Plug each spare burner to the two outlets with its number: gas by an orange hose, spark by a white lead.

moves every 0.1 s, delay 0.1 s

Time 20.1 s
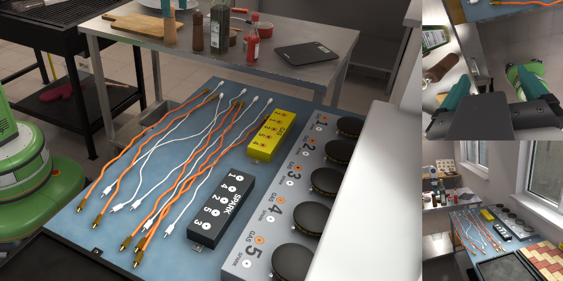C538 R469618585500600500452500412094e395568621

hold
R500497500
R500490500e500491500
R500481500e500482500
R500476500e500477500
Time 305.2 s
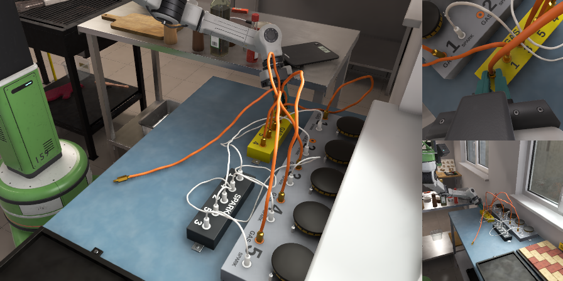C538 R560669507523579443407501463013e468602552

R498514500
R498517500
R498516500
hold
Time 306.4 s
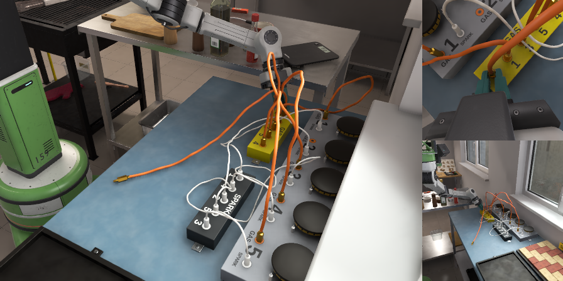C538 R560671507523580444407500463013e468603551

hold
hold
R500498501499500500510
hold
hold
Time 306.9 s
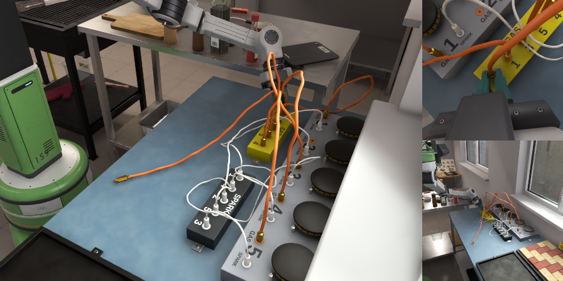C538 R560671507522580444407500463013e468602551

hold
hold
R499500500
hold
hold
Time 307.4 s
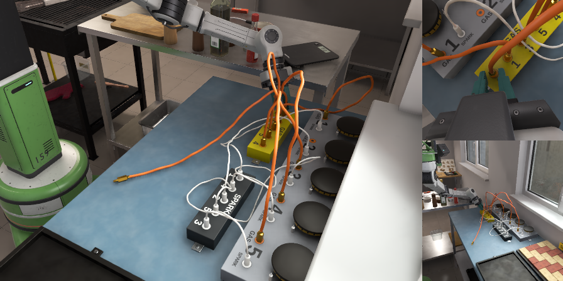C538 R561670507523579444407500463023e468602551

hold
R497489504
R493477509501500500500
R487466511502498503500e488487529
R480462508502495507500e488482532
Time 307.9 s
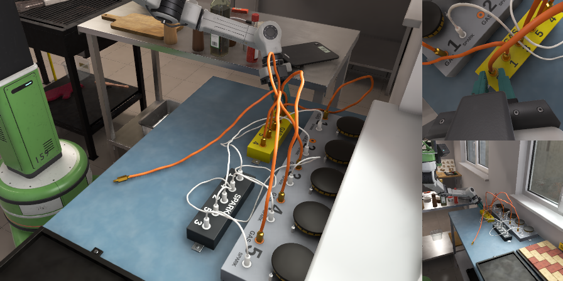C538 R559666509523580444407500463023e466601555

R475462502504492511500
R470466496505490514500
R467472489506489515500
R464478486506488516500
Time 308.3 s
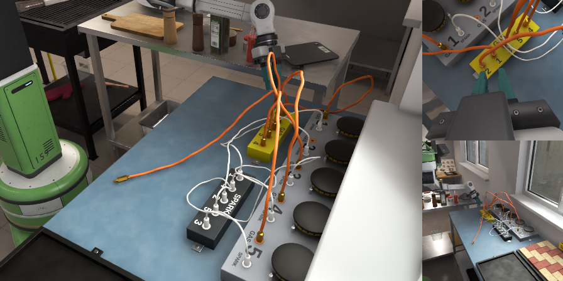C538 R551652510519584449411492455023e462593567

R462483482506488516500e501483510
R462486478506488516500e504485506
R462489475505488515500e507488501
R463492474505488515500
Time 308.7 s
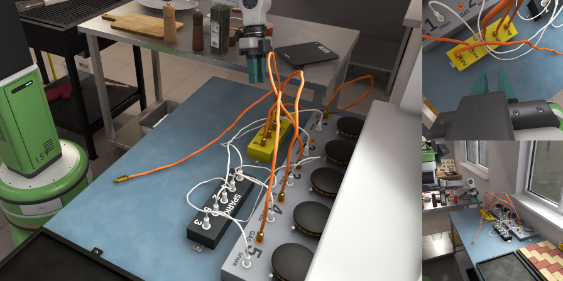C538 R535643503506592460426478437023e462586571

R463495474506489516500
R464497473506489516500
R464498472506488515500e513498489
R465499472506488515500e513499488
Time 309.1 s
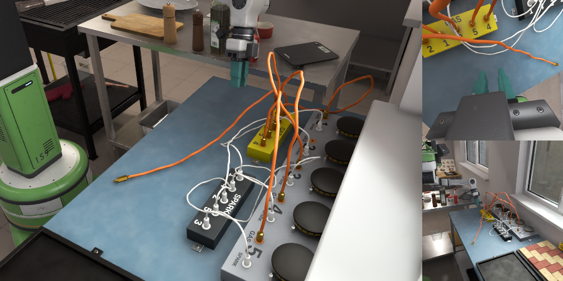C538 R521641494494594467441470425023e466584569

R465499472505489515500e513502485
R465500472505489516500e512504484
R465502472506488515500
R465503471506488515500
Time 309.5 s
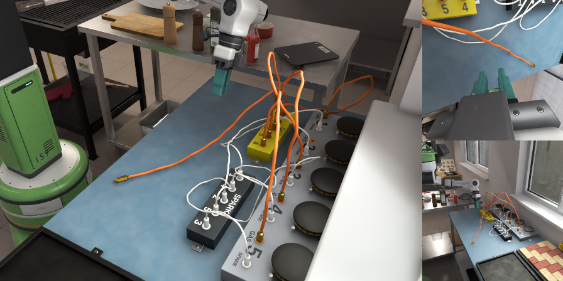C538 R505640481477593473464466413023e471585564

R465505472506488515500
R465506473505488515500
R465508473505488515500
R465510473506488515500e502516481
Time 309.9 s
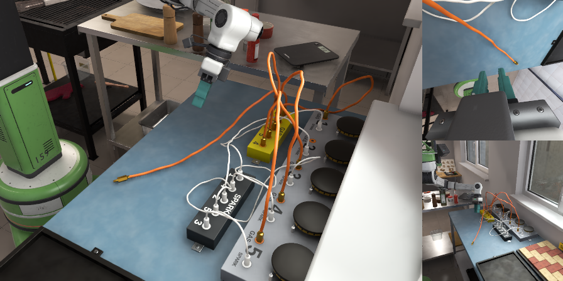C538 R492642470463590475485468406023e474590556

R466513474506489515500e501516482
R466516475506489515500
R467519476505488515500
R468521478505488515500
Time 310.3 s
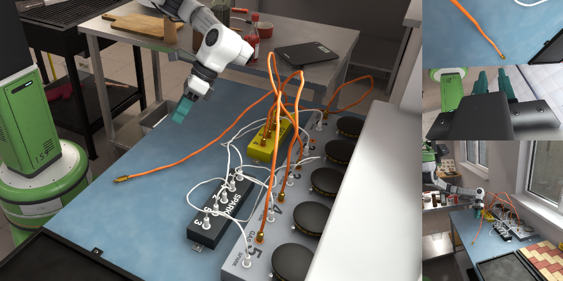C538 R478647459449582475507475403023e474597548

R470525480506488514500
R472528481506488514500
R475531484505488514500
R479532487505489513500e484521488
